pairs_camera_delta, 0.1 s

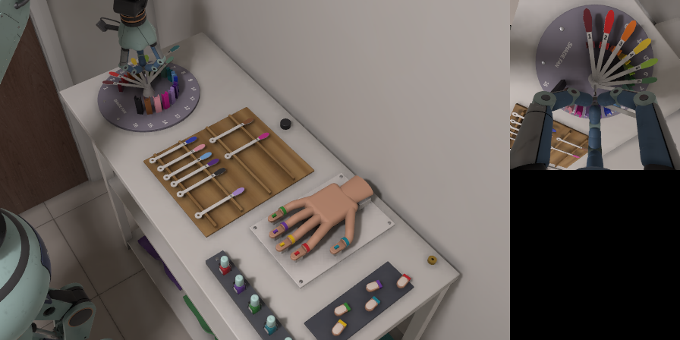R -283 -257 1427, 0 63 78, 71 -54 44, 10, tips 0 -13 133, 11 6 133, -11 6 133. Base. Camera 1829, 0 -64 -77

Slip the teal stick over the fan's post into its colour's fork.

position x=+1 y=+3 z=+4 rotation rx=+0.9 ry=+1.5 rz=+1.4 grip=-10 thumb thumb_x=+0 thumb_y=+3 thumb_z=-2 index index_x=-4 index_y=-3 index_z=-3 middle middle_x=+4 middle_y=-2 middle_z=-3 | base forward=+0 left=+0 turn_left=+0.0
